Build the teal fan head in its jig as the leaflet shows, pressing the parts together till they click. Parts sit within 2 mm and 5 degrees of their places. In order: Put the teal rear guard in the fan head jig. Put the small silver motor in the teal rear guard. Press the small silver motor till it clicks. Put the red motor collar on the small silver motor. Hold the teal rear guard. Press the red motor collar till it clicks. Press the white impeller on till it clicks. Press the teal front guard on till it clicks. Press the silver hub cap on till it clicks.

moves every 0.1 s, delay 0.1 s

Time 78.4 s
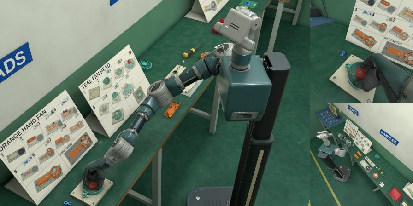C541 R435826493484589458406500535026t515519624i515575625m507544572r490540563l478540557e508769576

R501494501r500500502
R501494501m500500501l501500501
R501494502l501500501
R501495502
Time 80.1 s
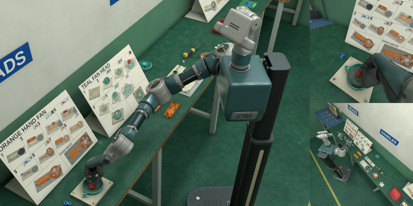C541 R435822494484589458406500535005t515532624i516560625m506544574r490540566l479539559e507767578

Rt500505499i500495499r500500499
Rt502521493i504479492m500500497r500500497l500500498
R501501500t500501500i500501500m500500499r500500499l500501500
R501502500m500500501r500500501l500500501
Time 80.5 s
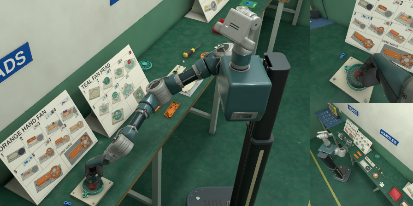C541 R435822494484589458406500535000t516541622i518551623m506544573r490540565l479539559e507768577

R501504500l500500501
R502505500m500500501
R502507500t499498501
R502509500t499497501
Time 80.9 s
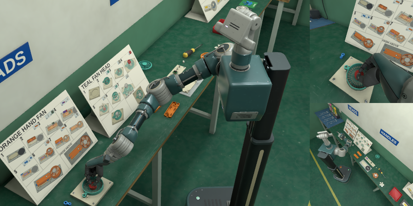C541 R435823494484589458406500535000t516536623i516558625m506544574r490540566l479539560e508768577

R502512500501500499500i499502501
R502514500t499496501i499503501
R502516501
R502518501t498495502
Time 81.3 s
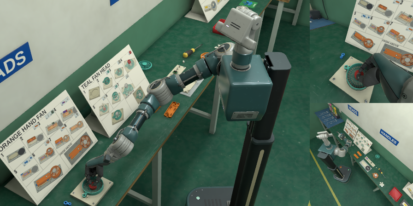C541 R435823494484589458406500535000t516536624i516558625m506544574r490540566l479539560e508768577

R502520501i499504501
R503523501e503504496
R499501499501500499500t496493501i498504501
R499501499i498504501
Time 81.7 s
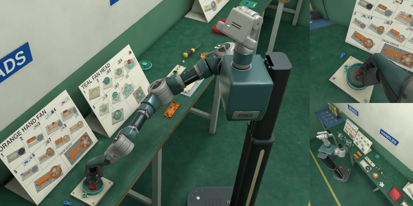C541 R435823494484589457406499534000t517537624i516559625m506544574r490540566l479539560e508767577

Rt496492501
Ri500500499
Ri500498499
Rt497497501
